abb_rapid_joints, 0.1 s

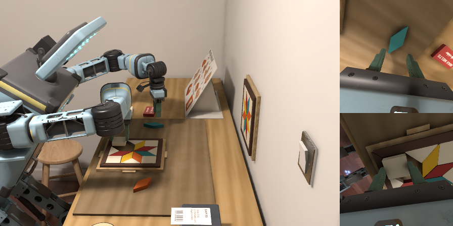R joints 131 3 -92 104 97 -87 10, 384 67 877, 1 0 -100, 100 0 1, 54. L joints 134 52 -95 100 -82 92 -116, 530 288 902, -1 0 -100, -29 96 0, 52. Torso joints 321. Base. Camera 655 -1376 1600, -4 92 -39, 100 4 -1
T_ROB_R: MoveAbsJ [130.7,3.0,-91.8,103.8,96.9,-87.0,10.3], vmax, fine, tool0;
T_ROB_R: g_MoveTo 54.3;
T_ROB_L: MoveAbsJ [133.9,52.0,-95.4,100.0,-82.5,92.4,-115.5], vmax, fine, tool0;
T_ROB_L: g_MoveTo 51.9;
Set_torso [320.9];
Set_base [0.0,0.0,0.0];

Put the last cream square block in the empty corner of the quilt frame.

T_ROB_R: MoveAbsJ [130.3,3.0,-92.3,104.1,96.4,-86.6,10.6], vmax, fine, tool0;
T_ROB_R: g_MoveTo 44.5;
Set_base [0.3,0.1,0.0];
